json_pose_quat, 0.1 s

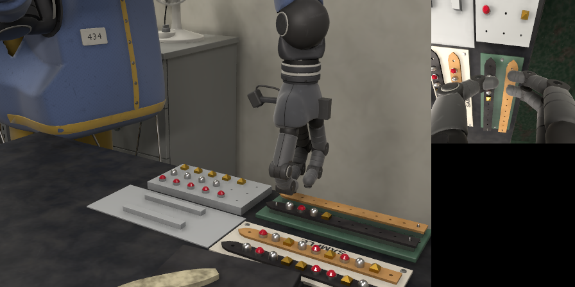R 845 -135 45, 1 -1 -100, -23 97 -1, 14, tips 0 -20 160, 15 17 160, -15 17 160. Base. Camera 1312 -801 396, -66 68 -32, 72 70 0
{"arm": {"position": [0.845, -0.135, 0.045], "rotation": [0.006, -0.117, 0.993, -0.004], "gripper": 0.014, "thumb": [0.000, -0.020, 0.160], "index": [0.015, 0.017, 0.160], "middle": [-0.015, 0.017, 0.160]}, "base": [0.000, 0.000, 0.000]}

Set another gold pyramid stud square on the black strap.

{"arm": {"position": [0.800, -0.133, 0.045], "rotation": [0.002, -0.152, 0.988, -0.001], "gripper": 0.013, "thumb": [0.000, -0.019, 0.159]}}
